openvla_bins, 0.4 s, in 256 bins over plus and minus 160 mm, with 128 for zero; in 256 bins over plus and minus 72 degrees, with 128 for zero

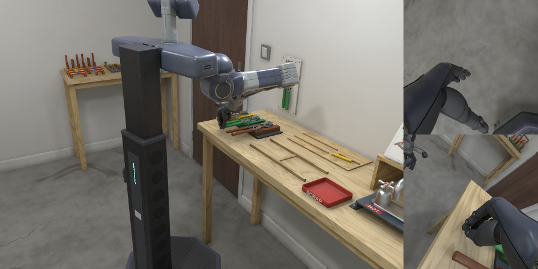R 109 -41 1831, 0 91 41, -49 -36 79, 0, tips 15 45 123, 24 49 125, 5 50 124, -10 40 65, -22 39 58. L -389 284 2087, 26 97 -1, 49 -14 -86, 96, tips 15 12 123, 21 -106 124, 4 -106 125, -13 -107 122, -28 -104 102. Base. Camera 1612, 0 -91 -41

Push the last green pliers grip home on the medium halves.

140 124 133 128 128 128 0 125 108 139 131 138 133 128 138 134 128 128 126 128 129 127 128 128 128 128 128 128 255 128 128 128 128 128 128 128 128 128 128 128 128 128 128 128 128 128 128
